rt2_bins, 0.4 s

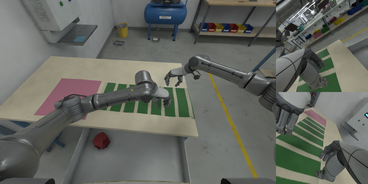R 683 -242 897, 0 0 -100, 32 95 0, 40, tips 14 23 134, 25 79 135, 7 79 135, -11 80 131. L 509 -138 899, 0 -1 -100, -11 99 -1, 39, tips 14 -23 134, 25 -78 136, 7 -79 135, -11 -80 131. Base. Head 0 50. Camera 133 -2 1482, 64 0 -77, 0 -100 0

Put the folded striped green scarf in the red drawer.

0 135 142 120 129 130 141 130 128 127 128 128 129 128 128 129 128 128 129 128 127 111 120 129 129 102 129 128 130 128 128 127 128 128 127 128 128 127 128 128 128 128 128 128
